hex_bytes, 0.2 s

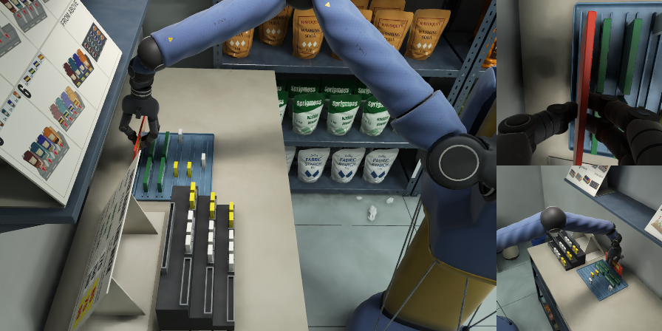R -313 917 1044, -15 99 -3, 99 15 2, 0, tips 0 -11 176, 15 12 177, -15 11 178. Base. Camera 1037, 3 70 71, 100 -5 0

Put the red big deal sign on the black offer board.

77F8D66E4955787809FFF800800800800800800800800800801800804
